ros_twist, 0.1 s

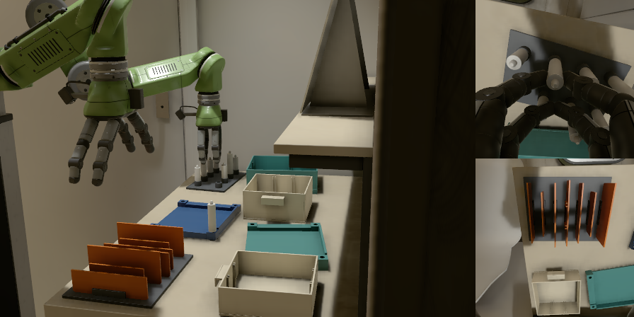R 391 -240 205, 0 0 -100, 0 100 0, 126, tips 18 -101 127, 18 102 129, -18 102 129, -18 -102 129. L 373 365 70, 0 0 -100, -15 99 0, 9, tips 18 12 145, 18 -13 146, -18 -5 145, -18 5 145. Base. Camera 794 -1053 447, -23 94 -25, 97 23 -2

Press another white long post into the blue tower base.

right_twist: {linear: {x: 0.000, y: 0.000, z: 0.000}, angular: {x: 0.00, y: 0.00, z: 0.00}}
right_gripper: {position: 0.126}
right_thumb: {thumb_x: 0.000, thumb_y: 0.000, thumb_z: 0.000}
right_index: {index_x: 0.000, index_y: 0.000, index_z: 0.000}
right_middle: {middle_x: 0.000, middle_y: 0.000, middle_z: 0.000}
right_ring: {ring_x: 0.000, ring_y: 0.000, ring_z: 0.000}
left_twist: {linear: {x: -0.004, y: -0.008, z: 0.030}, angular: {x: 0.00, y: 0.00, z: 0.00}}
left_gripper: {position: 0.000}
left_thumb: {thumb_x: 0.000, thumb_y: 0.000, thumb_z: 0.000}
left_index: {index_x: 0.000, index_y: 0.000, index_z: 0.000}
left_middle: {middle_x: 0.000, middle_y: -0.002, middle_z: 0.011}
left_ring: {ring_x: 0.000, ring_y: 0.000, ring_z: 0.000}
cmd_vel: {linear: {x: 0.000, y: 0.000}, angular: {z: 0.00}}
